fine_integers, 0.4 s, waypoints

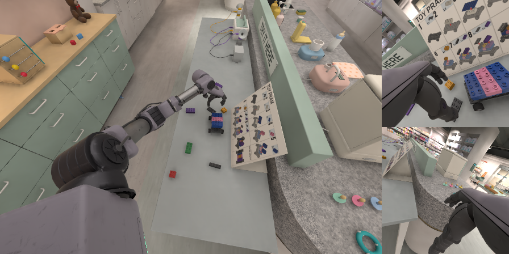R 410 -301 190, 11 24 -96, 94 30 18, 96, tips 15 -12 123, 26 105 124, 5 106 125, -16 106 122, -40 102 103. L 552 565 107, 0 0 -100, -98 20 0, 70, tips 15 -4 124, 24 -89 125, 5 -89 125, -11 -40 66, -27 -37 60. Base. Head 68 57. Camera 186 65 770, 20 50 -84, 93 -37 0
41049,-30107,19040,-17793,-24911,-4011,9600,1502,-1205,12306,2592,10542,12444,500,10633,12532,-1610,10618,12174,-3972,10202,10318,55206,56459,10717,19773,-24327,10,7045,1497,-381,12446,2434,-8901,12542,500,-8950,12490,-1134,-4037,6564,-2700,-3740,5964,0,0,0,11902,9984

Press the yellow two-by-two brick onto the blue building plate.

41116,-30167,19078,-17795,-24915,-4013,9600,1499,-1201,12307,2592,10539,12445,500,10631,12533,-1610,10615,12175,-3972,10200,10320,62854,57028,6433,24492,-19796,8,7015,1494,-350,12446,2456,-8937,12545,500,-9000,12493,-1159,-4100,6506,-2712,-3771,5944,1,0,-3,11893,9985
